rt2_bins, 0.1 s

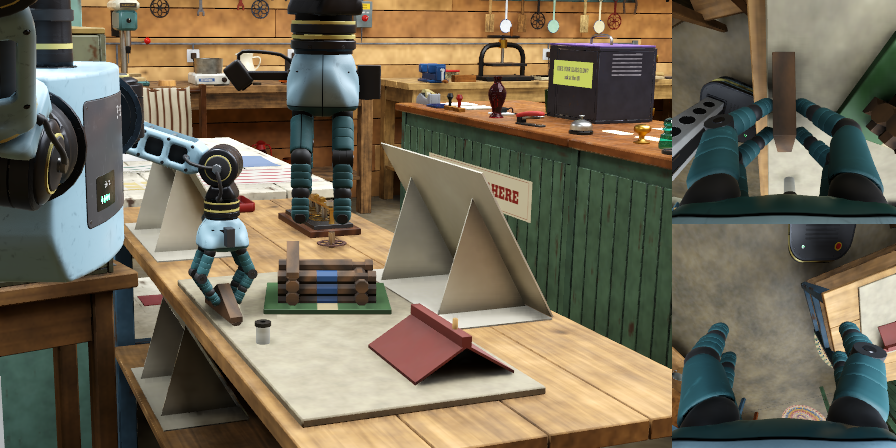R 376 -257 348, 0 0 -100, 0 100 0, 112, tips 19 -66 131, 19 66 131, -19 66 131, -19 -66 131. L 203 472 49, 0 0 -100, 92 40 0, 20, tips 19 18 131, 19 -18 131, -19 -18 131, -19 20 131. Base. Camera 384 -1210 516, 1 98 -20, 100 0 1

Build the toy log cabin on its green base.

0 128 128 128 128 128 128 0 128 128 128 128 128 128 128 128 128 128 128 128 128 128 128 128 128 128 229 128 124 127 128 135 126 128 132 126 128 124 126 128 128 128
